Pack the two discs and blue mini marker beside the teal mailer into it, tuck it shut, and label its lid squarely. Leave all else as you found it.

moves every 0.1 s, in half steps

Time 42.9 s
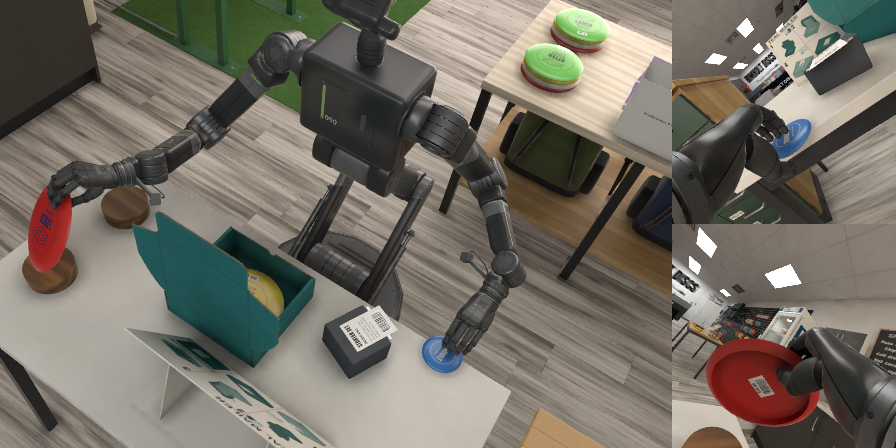C551 R378785482426547452460412474000t516544620i521557625m504556624r488557620l472556609e445814582 L607840438466584458552554566045t515483624i521424625m504423625r488423622l472421609e635813549

R583470549498470504500 L500510500472500523500
R594478556497466502500e490484612 L500510500472500523500
R600482558497464502500 L497510499471500521500
R599482556497462502500 L499510498471500521500
R601482548497462502500 L498510497471500521500
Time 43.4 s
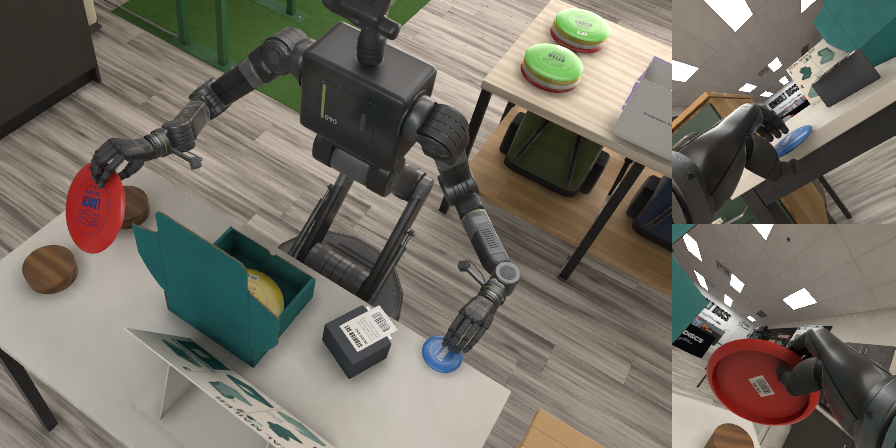C551 R403779494442544432471410466000t516544620i521557625m504556624r488556620l473556609e444810608 L606842438452563439539578549045t515483624i521424625m504423625r488423622l472421609e618823549

R599484537497464502500t500513495i499482492m501493496 L497508495474500519500
R597488519498464501500 L497506495484500512500
R595490501498464501500e496474538
R593492479498464501500e488484507 L501500497498500501500
R594496462498466501500e484494482
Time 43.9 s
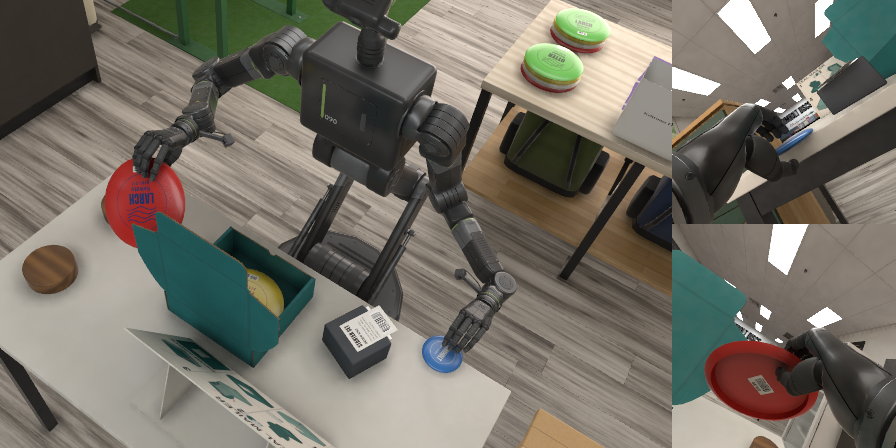C551 R428776497465543417483410461000t517543621i524556625m504556623r488556620l473556610e444804620 L606842437446549432531587539045t515483624i521424625m504423625r488423622l472421609e612826545

R596498447498466501500r500497499l501499499e478502457
R595498438498466501500 L499500498
R592500433499466498500
R592500433499466498500
R594500432500466500500
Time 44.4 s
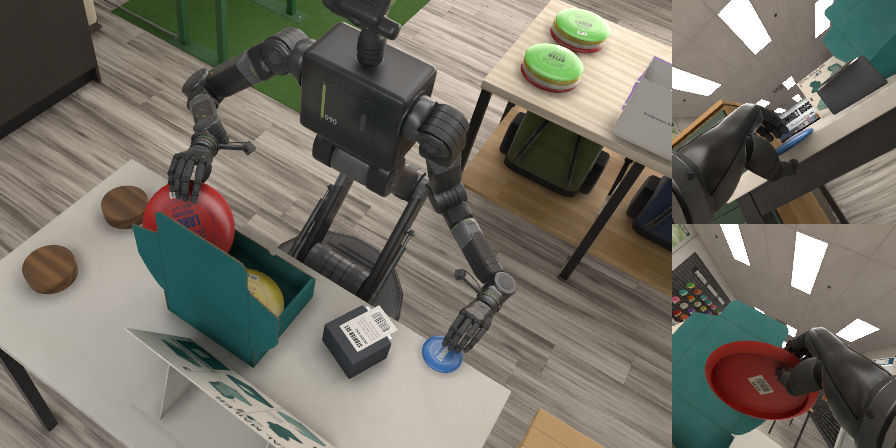C551 R452776482489542410495409459000t517542621i524556625m504556623r488556620l473556609e439806606 L605842437446549432531587539045t515483624i521424625m504423625r488423622l472421609e612826545

R594500432498466501500
R592500433497466499500t499514494i495483491r500497499l501499500
R589500435499468498500
R570498449500474500500t500513495l499500500
R548498463500482500500
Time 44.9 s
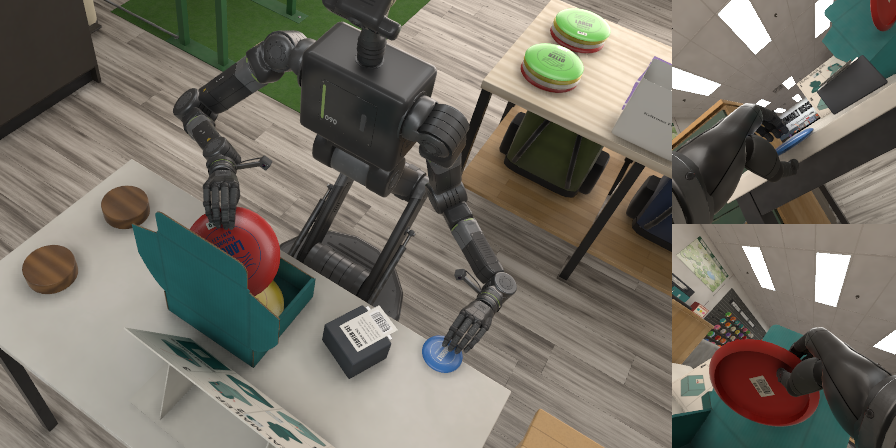C551 R474777466513541410506409459000t514542621i516556624m504555623r488555620l474555609e436806586 L606842437446549432531587539045t515483624i521424625m504423625r488423622l472421609e612826545

R523498481500490500500
hold
hold
hold
R497500499499500498500
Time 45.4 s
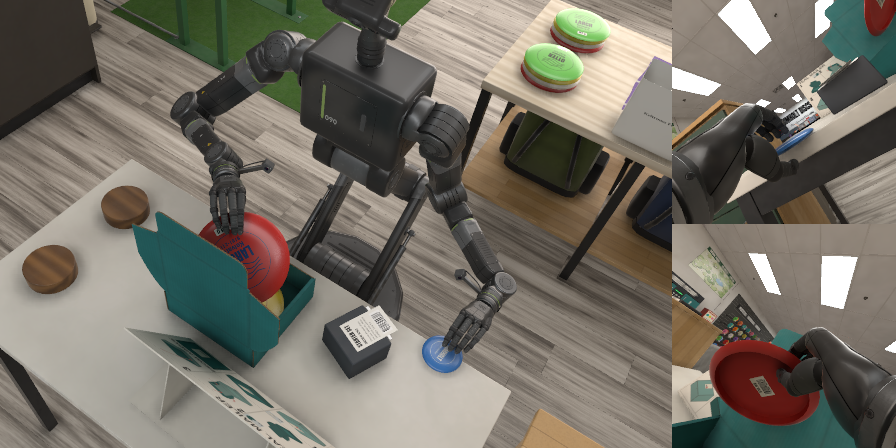C551 R478776463517541411508409459000t514542621i516556624m504555623r488554620l472556609e435805582 L606842437446549432531587539045t515483624i521424625m504423625r488423622l472421609e612826545

hold
hold
R498508497501500502500 Lt500495500i500505500m500505500r500505500l500505500
R499524494506502501500
R501546490510504501500 Li500505500m500505500r500505500l500505500
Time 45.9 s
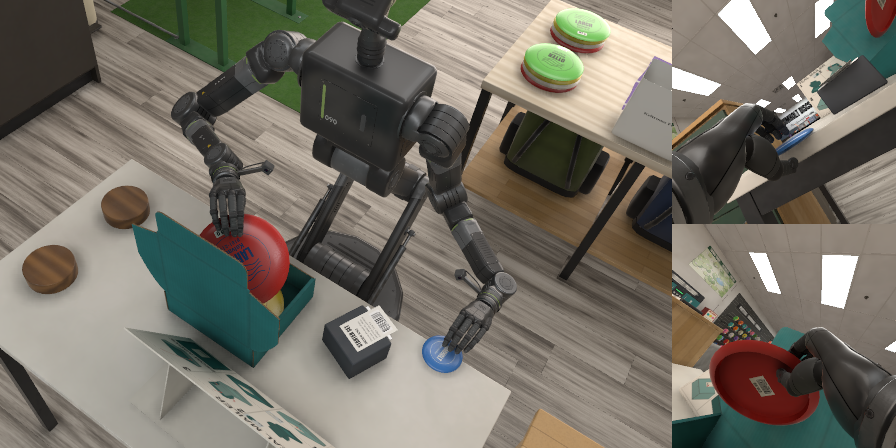C551 R478779463517543411508410458000t514542621i516556624m504555623r488554620l472556609e436806582 L606842437446549432531587539038t515480624i521427625m504427625r488426622l472425609e612826545

R501562487513504501500e507508500 Lt500496500i500505500m500505500r500505500l500505500
R502572485514504503500i503482491l500499500e507508500 Li500505500m500505500r500505500l500505500
R500574486517504504500r500500501e508508497 Lt500497500i500505500m500505500r500505500l500505500
R501572487515504502500e511510498 Lt500496500i500505500m500505500r500505500l500505500
R500566493514502503500i500484492m500494497r500498500e508508502 Li500505500m500505500r500505500l500505500
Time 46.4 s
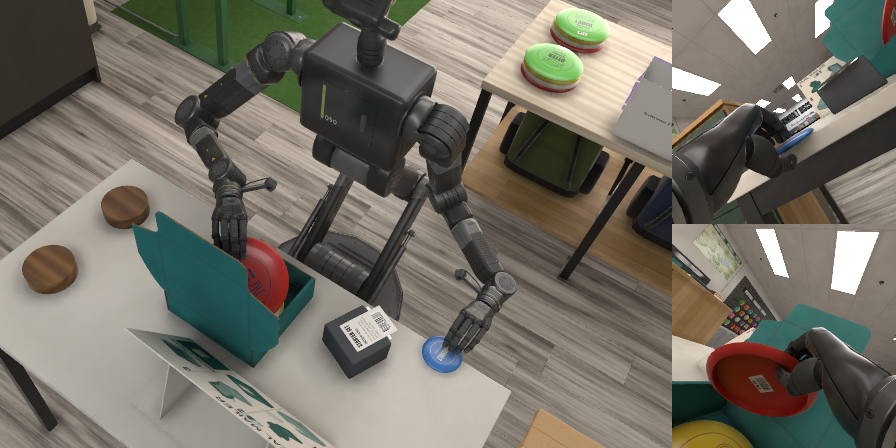C551 R478796460513554417508416447000t515541622i521555624m505555623r488556621l472555609e438808582 L606842437446549432531587539025t515475624i521435625m504434626r488434622l472432609e612826545

R498550501511502503500r500496499 Lt500496500i500505500m500506500r500505500l500505500
R497536511 Lt500496500i500506500m500506500r500505500l500505500
R494518525500500500500t499515494i497486493 Lt499496500i500501499m500500499r500505500l500505500
R492504533494500499500 Lt499496500i500500499r500505500l500505500
R493496530494500499500 Lt500495500r500505500l500505500
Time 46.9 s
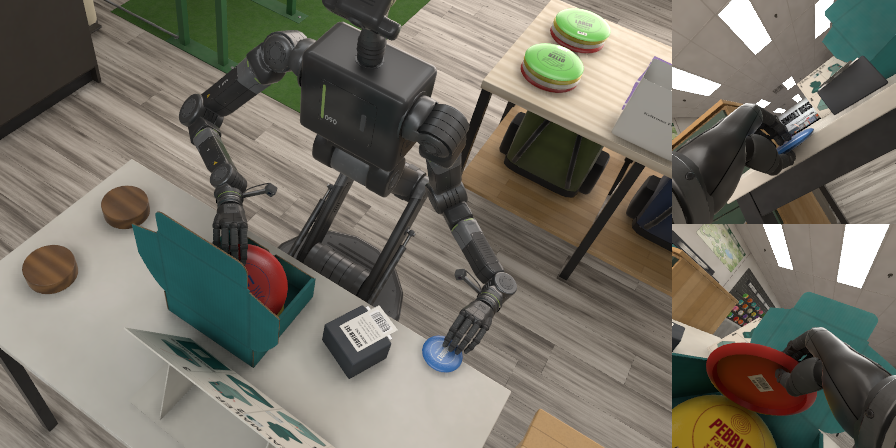C551 R477804464512557418508418444000t515541622i522555624m504555623r488554621l472555609e440810588 L606842437446549432531587539017t515470624i521438625m504438625r487441622l472440609e612826545

R494496520494500499500t500517493i498483492m500493497r500496499l500499500 Lt500495500r500501499l500505500
Lt501494498i500503499m500501500r500502499l501499500
Lt502483494i500509498m500504499r500503499
Ri501481491 Lt503473488i499515495m500508497r501506498
Lt503472488i499516494m501509497r501507497l500499500
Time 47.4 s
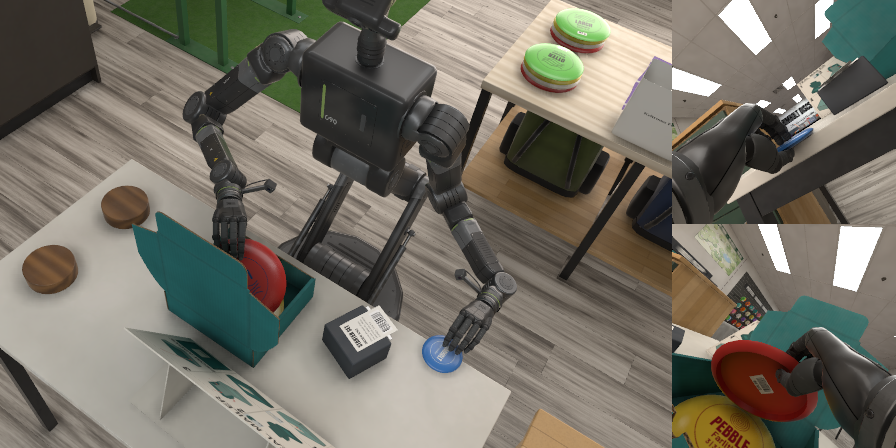C551 R477804467512555417508416446000t515540622i520555624m504554623r487552621l472554609e441811591 L606842437446549432531587538011t516464623i521439625m504438625r487441622l473441609e612826545

Lt503473488i499517493m501510496
Rt499519493i496486494m501495498r501496498l500499500 Ll500501500
hold
Lt502474488
Rt500520492i499481491m501493497
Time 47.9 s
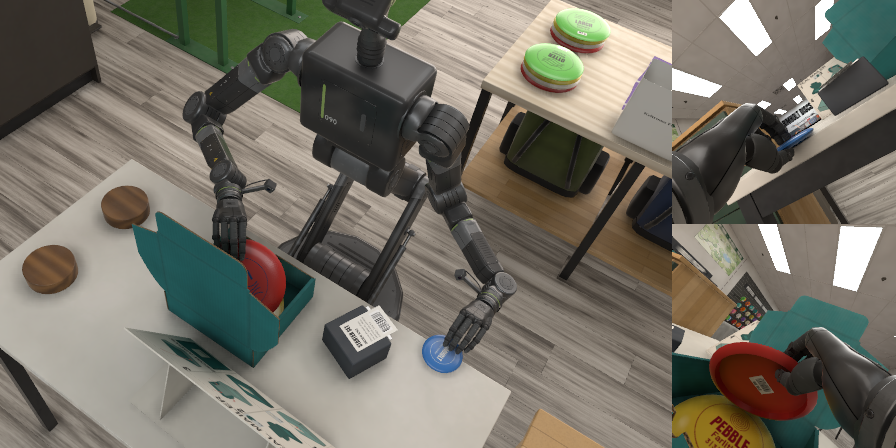C551 R477804467512555417508416446000t515540623i520555625m504554623r488552621l472553609e441811591 L606842437446548431530588538010t516464623i521439625m504438625r487441622l473442609e611826545

Ri499479490
hold
Rt501521491r500498499
Ri498482491
R499502498504500500500t500511496i499491496m500497499r500498499 L500500500
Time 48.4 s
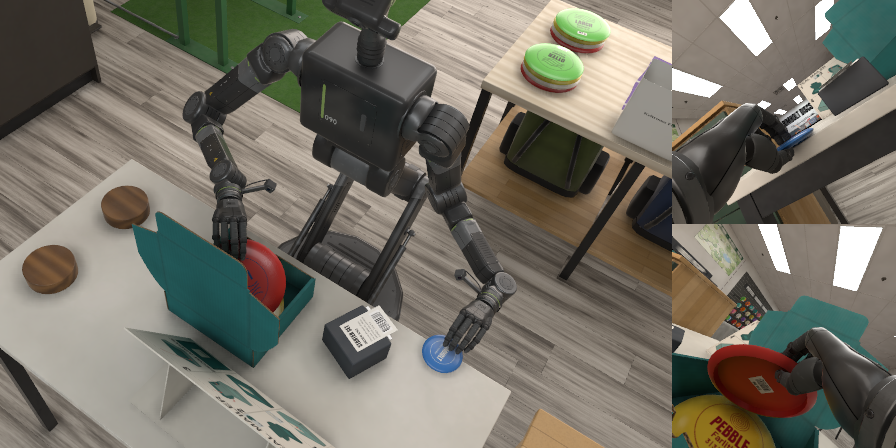C551 R477804467512555417508416446000t515539623i523553625m505553624r487553621l472553609e441811591 L606842437446548431530588537010t516464623i521439625m504438625r487441622l473442609e611826545

R498508504513500501500t499500500i498500500m500499500r500499500 L499494498504500500500
R497514507519500504500t499499500i498501500m500501500r501500500l500501500 L497482499
R496518509522500505500t499499500i499502500m500502500r500501500l500502500 L496468500
R496520509524500504500t500499500i500502500m500502500r500503500l500503500 L493454497503502498500
R496520509525500503500t500499500i500503500m500503500r500503500l500503500 L489444493504504495500t501476490i499518493r501502500
